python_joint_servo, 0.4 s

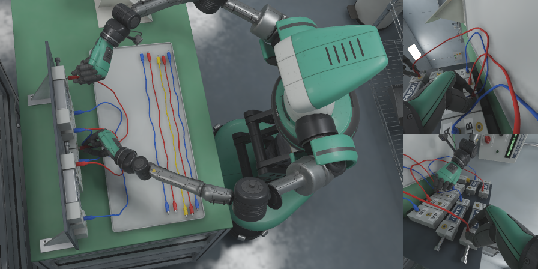R joints 121 34 -85 61 113 -45 -87, 765 -128 260, 85 1 -52, -1 100 0, 0, tips 15 38 124, 17 59 126, 7 45 63, -11 43 56, -22 42 51. L joints 122 21 -128 68 28 10 23, 767 15 56, 85 -11 -52, 5 99 -12, 0, tips 16 -37 124, 16 -58 126, 7 -45 63, -10 -43 56, -22 -41 51. Torso joints 158. Base. Camera 720 570 1592, -19 -33 -93, -97 20 13
right.servo_j([2.105, 0.589, -1.489, 1.068, 1.964, -0.792, -1.522])
right.gripper.move(0.000)
right.move_thumb(0.015, 0.038, 0.124)
right.move_index(0.017, 0.059, 0.126)
right.move_middle(0.007, 0.045, 0.063)
right.move_ring(-0.011, 0.043, 0.056)
right.move_little(-0.022, 0.042, 0.051)
left.servo_j([2.130, 0.366, -2.230, 1.189, 0.495, 0.175, 0.402])
left.gripper.move(0.000)
left.move_thumb(0.016, -0.037, 0.124)
left.move_index(0.016, -0.058, 0.126)
left.move_middle(0.007, -0.045, 0.063)
left.move_ring(-0.010, -0.043, 0.056)
left.move_little(-0.022, -0.041, 0.051)
torso.move(0.158)
base.move(0.000, 0.000, 0.000)

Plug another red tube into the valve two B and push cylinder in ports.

right.servo_j([2.084, 0.565, -1.465, 1.011, 1.992, -0.812, -1.587])
right.move_thumb(0.016, 0.053, 0.118)
right.move_index(0.019, 0.043, 0.121)
right.move_little(-0.021, 0.042, 0.051)
left.servo_j([2.125, 0.335, -2.263, 1.119, 0.495, 0.244, 0.429])
left.move_thumb(0.017, -0.051, 0.119)
left.move_index(0.018, -0.043, 0.120)
left.move_little(-0.021, -0.042, 0.052)
